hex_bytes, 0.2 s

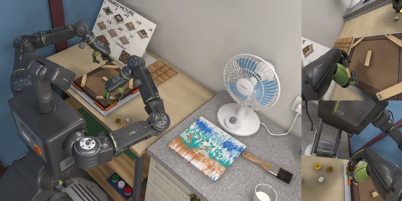R -87 1087 1094, 0 100 -1, -95 -1 -31, 17, tips 15 30 124, 24 61 125, 6 62 126, -10 43 56, -22 42 51. L -166 1076 1352, 0 100 0, -100 0 3, 17, tips 16 -24 107, 17 -70 108, 6 -43 74, -10 -40 66, -21 -39 60. Base. Camera 1191, 6 70 71, 100 -8 0

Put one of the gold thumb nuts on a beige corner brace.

5AF95581680C7F8665FA4800800800800800800800800800800800800800800800800800800800800800D03800800800800800800800800800800800800800800800800800800
